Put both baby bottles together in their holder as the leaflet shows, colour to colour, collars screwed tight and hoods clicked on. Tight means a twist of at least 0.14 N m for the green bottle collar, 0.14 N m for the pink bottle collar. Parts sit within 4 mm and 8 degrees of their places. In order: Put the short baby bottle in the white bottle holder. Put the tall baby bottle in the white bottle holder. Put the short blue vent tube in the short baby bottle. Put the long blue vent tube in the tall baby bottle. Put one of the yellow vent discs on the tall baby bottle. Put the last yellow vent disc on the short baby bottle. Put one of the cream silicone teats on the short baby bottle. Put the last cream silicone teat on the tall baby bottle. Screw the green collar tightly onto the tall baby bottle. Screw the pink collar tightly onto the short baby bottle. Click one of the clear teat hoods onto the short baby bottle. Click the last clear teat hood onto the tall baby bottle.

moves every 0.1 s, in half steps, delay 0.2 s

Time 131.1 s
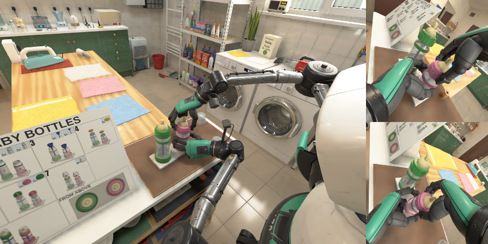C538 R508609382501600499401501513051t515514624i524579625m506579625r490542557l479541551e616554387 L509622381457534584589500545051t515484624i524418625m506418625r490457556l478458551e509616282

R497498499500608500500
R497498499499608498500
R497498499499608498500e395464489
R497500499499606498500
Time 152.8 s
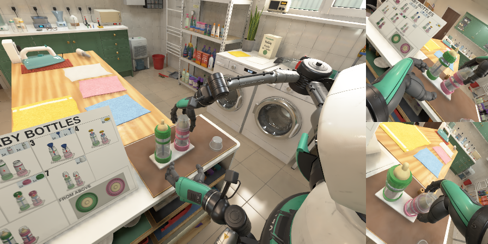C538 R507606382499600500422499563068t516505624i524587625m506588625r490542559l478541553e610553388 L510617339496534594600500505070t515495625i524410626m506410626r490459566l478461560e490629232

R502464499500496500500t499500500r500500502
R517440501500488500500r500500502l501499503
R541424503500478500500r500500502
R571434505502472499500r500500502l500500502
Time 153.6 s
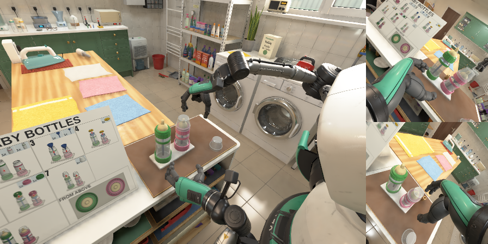C538 R521590383499600501412499547069t515505624i524589625m506589625r490541566l478539559e626557385 L510617339496534594600500504070t515495625i524410626m506410626r490459566l478461560e490629232

R587558507499474498500e581576441
R556588504499476498500e560566448
R526606502499480498500e536542462
R507600502499484498500e519522476
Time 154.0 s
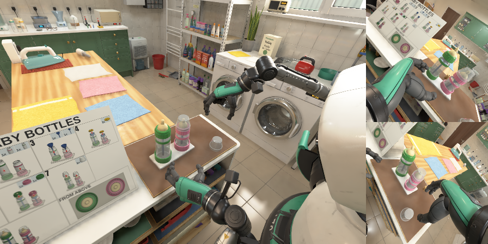C538 R542595384499600500404499529069t515505624i524589625m506589625r490541566l478539560e647572373 L510617339496534594600500504070t515495625i524410626m506410626r490459566l478461560e490629232

R500580500500490500500
R500550500502494499500
R501524497
hold
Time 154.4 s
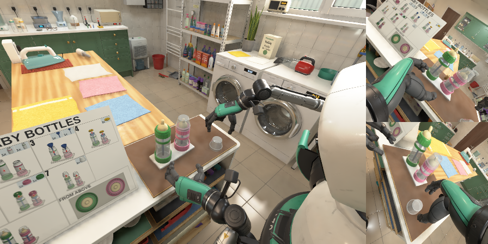C538 R546615385499600500402499517069t515505624i524589625m506589625r490541566l478539560e652579368 L510617339496534594600500505070t515495625i524410626m506410626r490459566l478461560e490628232

hold
hold
hold
R501518502
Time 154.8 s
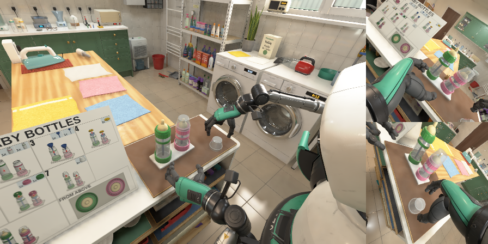C538 R546618384500600500401500516069t515505624i524589625m506589625r490541566l478539560e653579368 L510617339496534594600500505070t515495625i524410626m506410626r490459566l478461560e490628232

R499538503
R499552503
R498556501
R500554500
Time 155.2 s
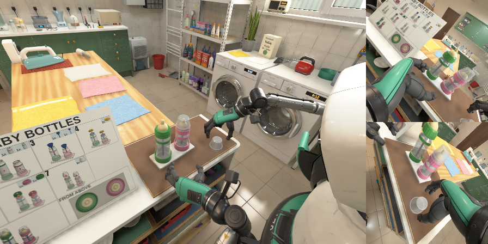C538 R546623385500600500401500516069t515505624i524589625m506589625r490541566l478539560e653578367 L510617339496534594600500505070t515495625i524410626m506410626r490459566l478461560e490628232

R500546500
R500526500
R500508500
hold
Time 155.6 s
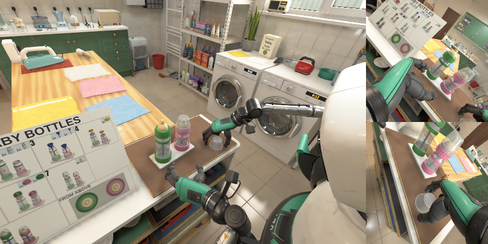C538 R545634385500600500401500516069t515505624i524589625m506589625r490541566l478539560e652577368 L510617339496534594600500505070t515495625i524410626m506410626r490459566l478461560e490628232

hold
Rt500505500i500495500m500495500
hold
Rt500505500i500495500m500495500
Rt500505500i500495500m500495500
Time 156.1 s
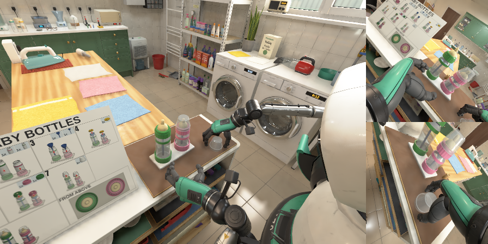C538 R545634385500600500401500516064t515507624i524586625m506586625r490541566l478539560e652577368 L510617339496534594600500505070t515495625i524410626m506410626r490459566l478461560e490628232

Rt500505500i500495500m500495500
Rt500504500i500495500m500495500
Rt500499500i499500500m500495500
Rt500503500i499498500m500499500
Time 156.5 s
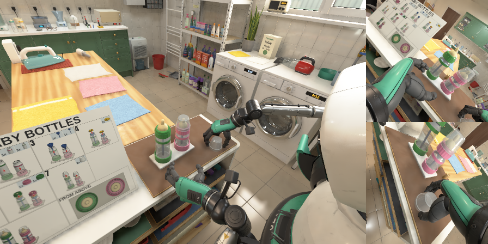C538 R545634385500600500401500516054t515511624i524581625m506580625r490541566l478539560e652577368 L510617339496534594600500505070t515495625i524410626m506410626r490459566l478461560e490628232

Rt501513499i499494499m500496499r500500498l501501498
Rt502523497i499490499m500493498r500500497
R500488500t502525496i499489499m500490498r500500497l501500497
R500468500t502525496i499487499m500489498r500500497l500500498
R500442500i499486498r500500497l500500498
R502418499m500488497r500500497l500500498
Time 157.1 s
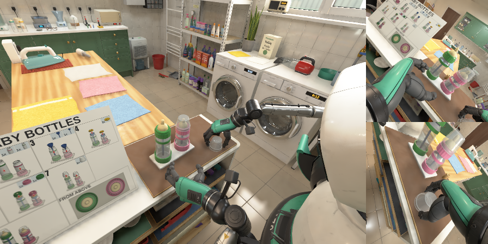C538 R546633385500600500401500516051t515513624i524580625m506579625r490541564l479540557e652577368 L510617339496534594600500505070t515495625i524410626m506410626r490459566l478461560e490628232

R501400497t501524496r500500497l501501498
R499394498e489498512
R487396494498500501500r500501497l500501498e477488525
R469400489e463468540
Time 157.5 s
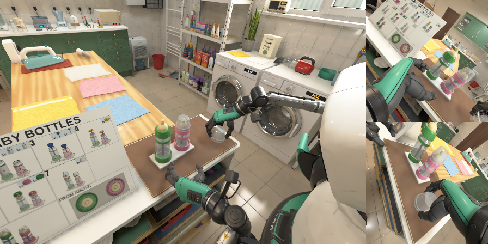C538 R546618385499600501401499516051t515513624i524580625m506578625r490540560l479540555e653577368 L510617339496534594600500505070t515495625i524410626m506410626r490459566l478461560e490628232

R446412483e445450550
R424434475r500501498l500501498e430440555
R412448471e418434551
R407454468e413430542
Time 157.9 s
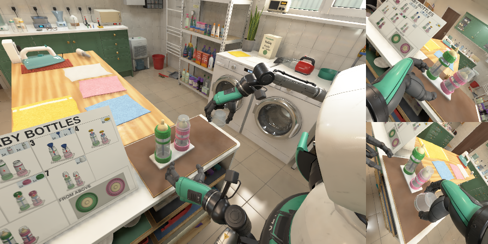C538 R540597383499600500401499516051t514513624i524579625m506578625r490541558l479541553e645571375 L510617339496534594600500505070t515495625i524410626m506410626r490459566l478461560e490629232

R407458468e410432533
R405458469e409436525
R405460469e406440515
R406460466e405444507
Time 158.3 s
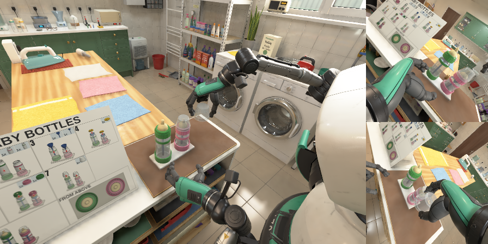C538 R521587377500600500401500517051t514513624i524579625m506578625r490542556l478542551e627557384 L510617339496534594600500505070t515495625i524410626m506410626r490459566l478461560e490629232

R406466466e407452500
R405472469e407460494
R422496476t503525495r499501500e425474492
R452522484
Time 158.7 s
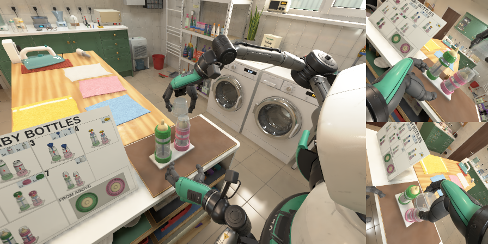C538 R501579370500600500401500517051t514513624i524579625m506578625r490542556l478542551e607544386 L510617339496534594600500505070t515495625i524410626m506410626r490459566l478461560e490629232

R479528494
hold
hold
hold
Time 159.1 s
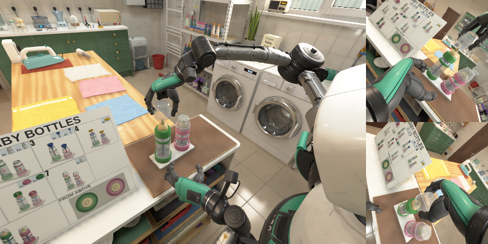C538 R489582366500600500401500517051t515513624i524580625m506578625r490543556l478542551e595542385 L510617339496534594600500505070t515495625i524410626m506410626r490459566l478461560e490629232

R500500500
hold
hold
hold
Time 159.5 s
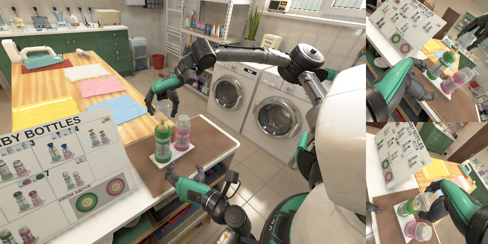C538 R489582366500600500401500517051t515513624i524580625m506578625r490543556l478542551e595542385 L510617339496534594600500505070t515495625i524410626m506410626r490459566l478461560e490629232

R501514497
R503530495
R503542495
R501546497
R500540500
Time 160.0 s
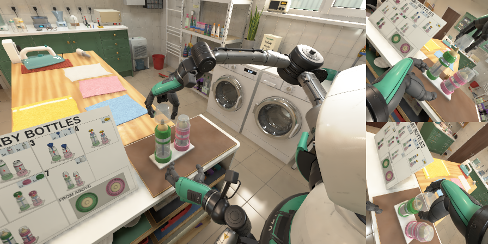C538 R489585366499600500401499517051t515513624i524580625m506578625r490543556l478542551e596543386 L510617339496534594600500505070t515495625i524410626m506410626r490459566l478461560e490629232

R500528500
R500520500
R500516500e500500500
R500516500e502496499
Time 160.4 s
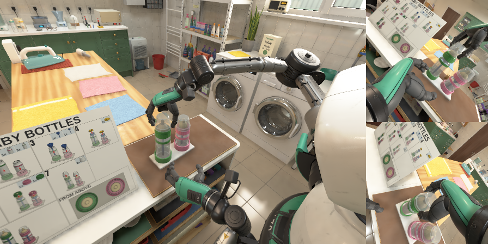C538 R489593366500600500401500517051t515513624i524580625m506578625r490543556l478542551e596546387 L510617339496534594600500505070t515495625i524410626m506410626r490459566l478461560e490629232

R499514498
hold
hold
hold
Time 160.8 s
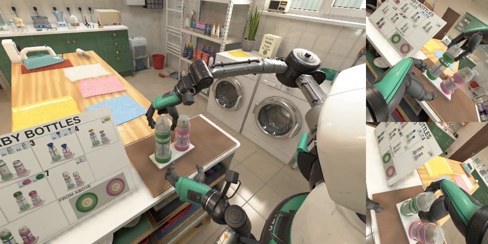C538 R489596365499600500401499517051t515513624i524580625m506578625r490543556l478542551e596546387 L510617339496534594600500505070t515495625i524410626m506410626r490459566l478461560e490629232

R503504501
R503496501
R501492502
R500488500
R499488498
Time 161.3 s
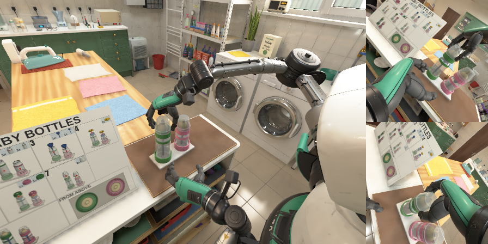C538 R490596366499600500401499517051t515513624i524579625m506578625r490543556l478542551e596546387 L510617339496534594600500505070t515495625i524410626m506410626r490459566l478461560e490629232

hold
hold
hold
R500506500
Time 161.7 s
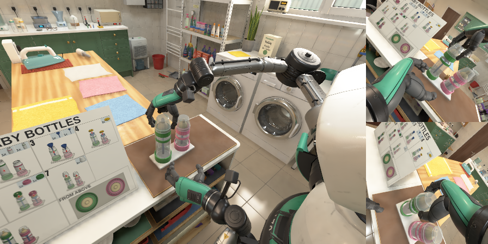C538 R489594366500600500401499517051t515513624i524579625m506578625r490543556l478542551e596545386 L510617339496534594600500505070t515495625i524410626m506410626r490459566l478461560e490629232

R502510499
R502508499
Rt501524496m500490498
hold
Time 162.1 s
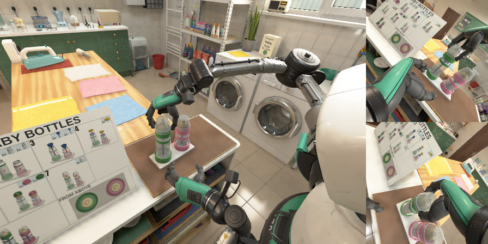C538 R490595366500600500401500517051t515513624i524579625m506578625r490543556l478542551e596546387 L510617339496534594600500505070t515495625i524410626m506410626r490459566l478461560e490629232

hold
R500500500t501512499i499494500m500495499
Rt501500500i500500501m500499500
Rt501499500i500501500m500501500
Rt500499500i500501500m500501500
Rt500499500i500502500m500502500
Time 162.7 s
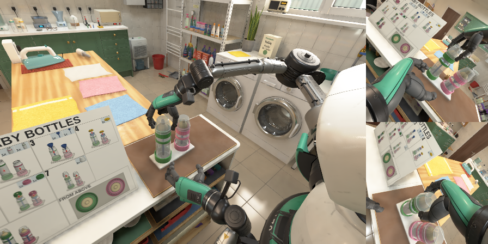C538 R489595366499600500401499517053t515512624i524580626m506579625r490543556l478542551e596546387 L510617339496534594600500505070t515495625i524410626m506410626r490459566l478461560e490629232

Rt500498500i500503500m500503500
Rt500493500i500508500m500509500r500499502l500499503
Rt500492500m500509500r500498506
Rt500495500r500500505l501498506
Rr500500503l500499503
R500488500r500500502l500500503
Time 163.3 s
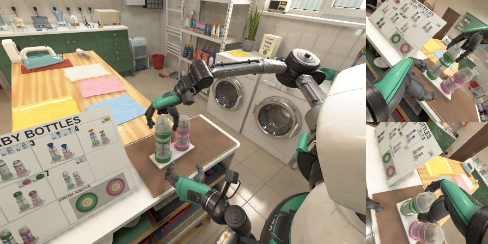C538 R490596366500600500401499517069t515505624i524589626m506588625r490541559l478541553e596546387 L510617339496534594600500505070t515495625i524410626m506410626r490459566l478461560e490629232

R500466500r500500502l500500502
R500442500r500500502
R502422499r500500502
R516418505l501500501e514476491
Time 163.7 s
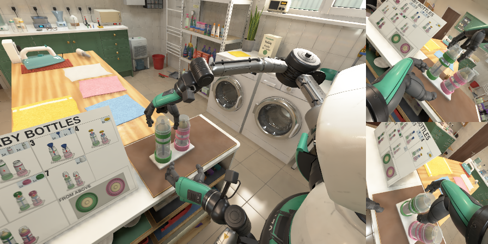C538 R489593366499600500401499517072t515503624i524590626m506590625r490541563l478540557e596545386 L510617339496534594600500505070t515495625i524410626m506410626r490459566l478461560e490629232

R543426515e540484495
R572444524r500499501e566504501
R591462531l500499501e585520503
R591478531r500499501
